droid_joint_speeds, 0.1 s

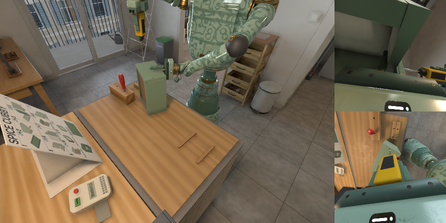R joints 114 41 -93 93 149 -125 -7, 473 -218 457, 0 -1 -100, -97 -23 0, 42. L joints 79 5 -126 89 -27 -67 63, 494 -136 251, 68 -73 0, 0 0 100, 16. Torso joints 440. Base. Camera 1082 458 704, -56 -46 -68, -63 77 -1

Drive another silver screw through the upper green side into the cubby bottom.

[0.00, 0.00, 0.00, 0.00, 0.00, 0.00, 0.00, 0.71, 0.00, 0.00, 0.00, 0.00, 0.00, 0.00, 0.00, 1.00, 0.000, 0.000, 0.000, 0.00]
